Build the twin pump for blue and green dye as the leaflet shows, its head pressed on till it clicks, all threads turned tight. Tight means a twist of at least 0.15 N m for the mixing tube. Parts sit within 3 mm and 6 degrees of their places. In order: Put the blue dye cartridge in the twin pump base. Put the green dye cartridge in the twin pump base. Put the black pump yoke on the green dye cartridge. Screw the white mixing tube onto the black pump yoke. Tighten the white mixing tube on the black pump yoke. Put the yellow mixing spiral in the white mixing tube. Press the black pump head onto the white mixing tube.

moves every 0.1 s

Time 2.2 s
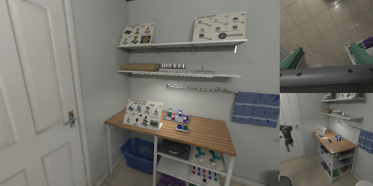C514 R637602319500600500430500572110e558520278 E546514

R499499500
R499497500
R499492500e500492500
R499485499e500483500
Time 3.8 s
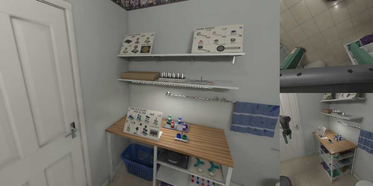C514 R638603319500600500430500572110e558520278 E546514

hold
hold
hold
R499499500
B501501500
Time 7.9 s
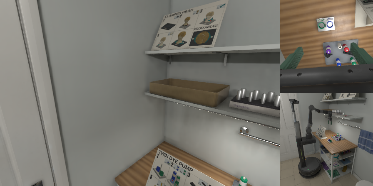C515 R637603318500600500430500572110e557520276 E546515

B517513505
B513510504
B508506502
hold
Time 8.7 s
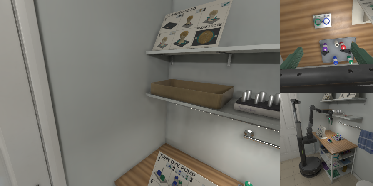C514 R638603319500600500430500572110e558520278 E546514

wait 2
E497506
E483527
E464558
E447585
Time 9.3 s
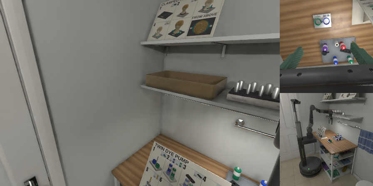C520 R632600327500600500426500567110e554518282 E543520

E440596
E447585
E465555
hold
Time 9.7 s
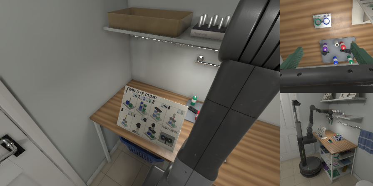C541 R605591358500600500413500549110e540509296 E530541

hold
hold
hold
hold
hold
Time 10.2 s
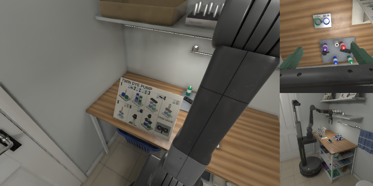C543 R602591361500600500412500547110e538508298 E529543

R498513501500500500460
R498528503500500500460
R498542507500500500460
R498551510500500500460
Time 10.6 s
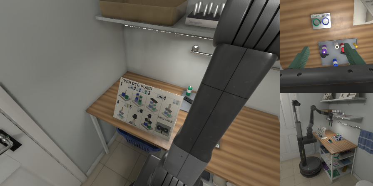C543 R601604363500600500411500547071e540509302 E529543

R500555514
R502554519
R505551526
R509547532
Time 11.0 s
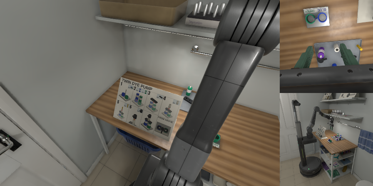C543 R603628373499600499411500547062e549515316 E529543

R512541538
R514537541
R516535543
R516535543
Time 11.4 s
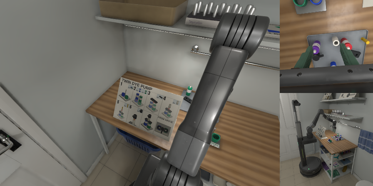C543 R609645391499600499411500547062e558528335 E529543

R516534543
R516534543
R516534544
R517534544
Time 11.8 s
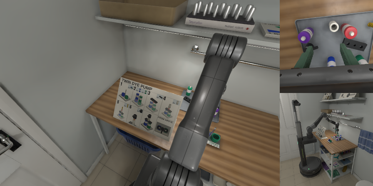C543 R616660410499600499411500547062e565545352 E529543

R517534543
R516532540
R512525533
R509517523
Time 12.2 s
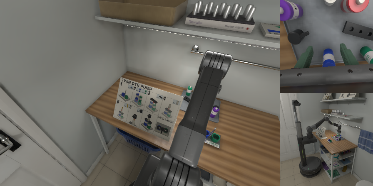C543 R621673426499600499411500547062e570566364 E529543

R504507512
R501501503
hold
hold
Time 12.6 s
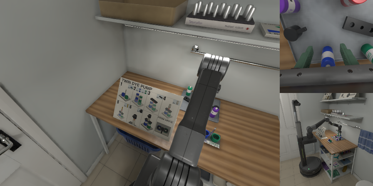C543 R622675428500600499411500547062e571570366 E529543

hold
hold
hold
R499498499
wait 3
R503506505
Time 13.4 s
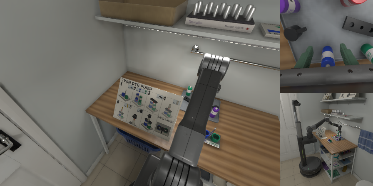C543 R622674428500600500411500547062e571570366 E529543

R506513511
R508516516
R509514517
R508512515
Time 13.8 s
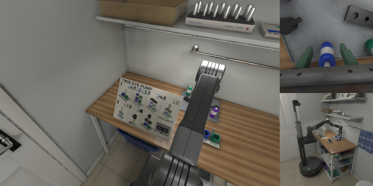C543 R626680434500600499411500547062e573581369 E529543

R506509511
R503504506
hold
hold
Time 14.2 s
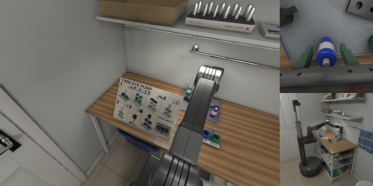C543 R627683437500600499411500547062e574588371 E529543

R500499499501500500460
R500499499501500500460
R500499499500500499460
hold
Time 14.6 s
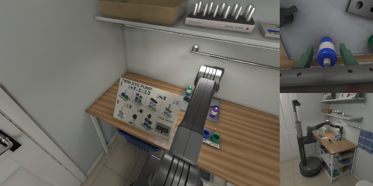C543 R628683437500600500411500547060e574587371 E529543

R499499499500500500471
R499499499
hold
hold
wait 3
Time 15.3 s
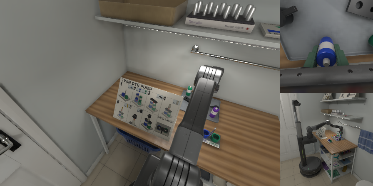C543 R627683437500600500411500547035e574587371 E529543

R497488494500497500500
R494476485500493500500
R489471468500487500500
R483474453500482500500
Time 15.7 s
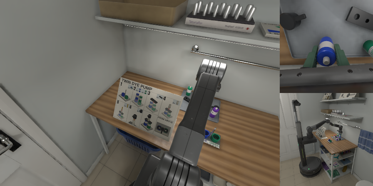C543 R625676430500600500407500537036e572574367 E529543

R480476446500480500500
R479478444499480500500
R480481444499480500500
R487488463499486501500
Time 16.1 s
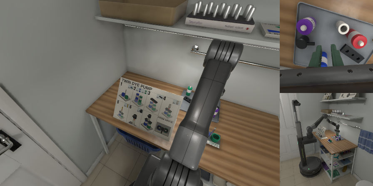C543 R617666407501600501400501507020e568549354 E529543

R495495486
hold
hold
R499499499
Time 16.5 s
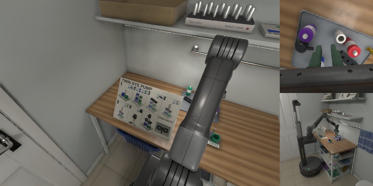C543 R616665404500600500400500503020e567547352 E529543

R501500501500500500540
R506503508500499500540
R512506517500498500540
R517509525500497500540
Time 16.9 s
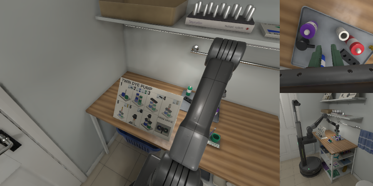C543 R618666407500600500400500501021e569551355 E529543

R520510529500496500531
R517509524501496500500
R512506517
R506502508501499499500
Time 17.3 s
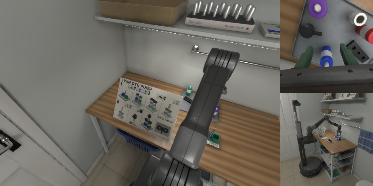C543 R625671418499600500400499496062e573562360 E529543

hold
hold
hold
R499506507
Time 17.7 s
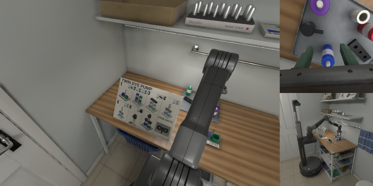C543 R626671419500600500400500496062e573563361 E529543

R498513514
R498518518
R499516519
R499514517500500500500
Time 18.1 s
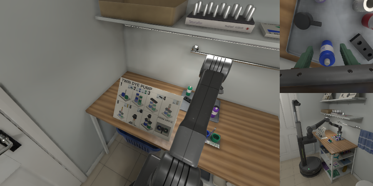C543 R626678426500600500400500496062e573572365 E529543

R499510513
R499505507
hold
hold
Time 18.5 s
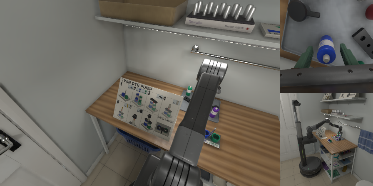C543 R625681430500600500400500496062e573577368 E529543

R499500499500500500460
R499500499500500500460
R500499499500500500460
R500499499500500500469
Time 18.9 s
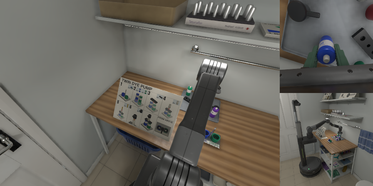C543 R626681430500600500400500496035e573577368 E529543

hold
R499499499
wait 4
R499486497500499500500
R497473492500497500500
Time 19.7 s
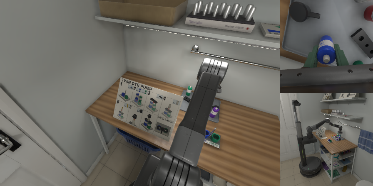C543 R625677429500600500400500495035e573576367 E529543

R491468477501493500500
R485471461500491500500
R482474451500490500500
R480479447500489500500
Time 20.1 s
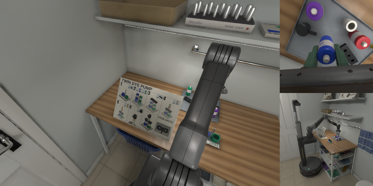C543 R619666413500600501402500481035e569555358 E529543

R480482446499489500500
R480482447499490500500
R480482447499490500500
R479482447499489500500
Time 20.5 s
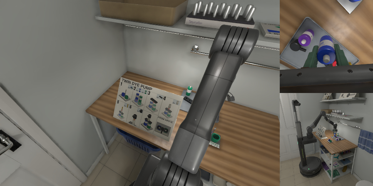C543 R611658390500600500406500466035e564537344 E529543

R479482447499489500500
R480482447500490500500
R481482448500490501500
R481483450499490501500
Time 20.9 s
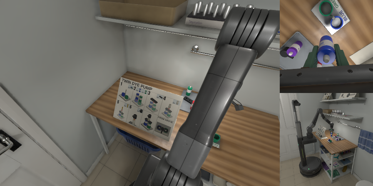C543 R604652370500600501412500453035e558524329 E529543

R484486460499492500500
R489490472500495500500
R495495486500497500500
R498498495
